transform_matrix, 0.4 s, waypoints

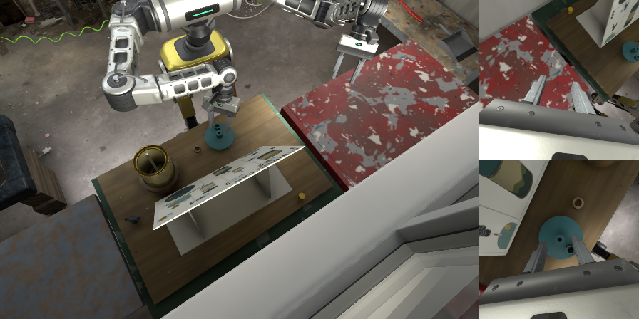R 416 -86 984, 24 -23 -94, -70 -72 0, 49. L 487 333 1107, 41 -40 -82, -71 -71 0, 50. Base. Camera 869 -260 1793, -35 21 -91, 44 90 3
right matrix: 0.675 -0.697 0.241 0.416 -0.657 -0.717 -0.233 -0.086 0.335 -0.001 -0.942 0.984; gripper: 0.049
left matrix: 0.578 -0.708 0.406 0.487 -0.581 -0.706 -0.404 0.333 0.573 -0.002 -0.820 1.107; gripper: 0.050
base: 0.000 0.000 0.000

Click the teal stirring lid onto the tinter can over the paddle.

right matrix: 0.676 -0.696 0.240 0.419 -0.656 -0.718 -0.232 -0.090 0.334 -0.001 -0.942 0.966; gripper: 0.038
left matrix: 0.578 -0.708 0.405 0.487 -0.581 -0.706 -0.405 0.333 0.573 -0.002 -0.820 1.106
